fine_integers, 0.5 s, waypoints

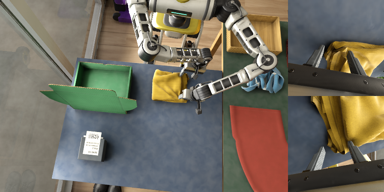R 280 117 32, 15 -23 -96, 10 -96 24, 59. L 417 132 31, -10 -25 -96, 10 -97 24, 59. Base. Camera 809 -20 1220, -29 -6 -96, -20 98 0
28002,11711,3169,28910,1744,1960,5916,41667,13165,3148,28878,1285,-1615,5935,0,0,0

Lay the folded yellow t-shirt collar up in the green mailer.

28225,11288,1503,28942,1742,1948,5916,41590,12889,1935,28873,1284,-1604,5935,-26,2,2
